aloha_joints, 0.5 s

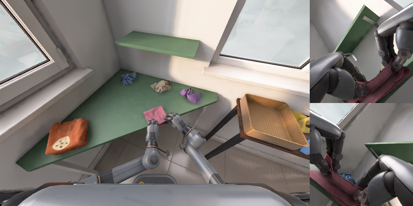R joints -16 20 -24 93 -35 30 46, 485 -78 807, 60 57 -57, 44 36 82, 0, tips 16 35 124, 24 49 125, 6 49 125, -13 47 121. L joints 2 24 -66 90 -91 -66 113, 452 1 807, 83 1 -56, -56 3 -83, 0, tips 17 -40 124, 24 -54 126, 6 -51 127, -13 -48 121. Torso joints 656. Base. Head 0 50. Camera 127 0 1406, 64 0 -77, 0 -100 0
[0.035, 0.419, -1.145, 1.565, -1.588, -1.153, 1.966, 0.00, 0.017, -0.040, 0.124, 0.024, -0.054, 0.126, 0.006, -0.051, 0.127, -0.013, -0.048, 0.121, -0.274, 0.342, -0.426, 1.622, -0.607, 0.526, 0.795, 0.00, 0.016, 0.035, 0.124, 0.024, 0.049, 0.125, 0.006, 0.049, 0.125, -0.013, 0.047, 0.121, 0.656, 0.000, 0.000, 0.000, 0.001, 0.881]

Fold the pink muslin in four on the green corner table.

[0.031, 0.417, -1.147, 1.565, -1.597, -1.164, 1.960, 0.00, 0.018, -0.042, 0.121, 0.025, -0.058, 0.124, 0.006, -0.059, 0.125, -0.014, -0.066, 0.124, -0.284, 0.339, -0.425, 1.629, -0.607, 0.533, 0.788, 0.00, 0.018, 0.039, 0.120, 0.025, 0.057, 0.125, 0.006, 0.062, 0.125, -0.014, 0.064, 0.123, 0.656, 0.000, 0.000, 0.000, 0.001, 0.881]
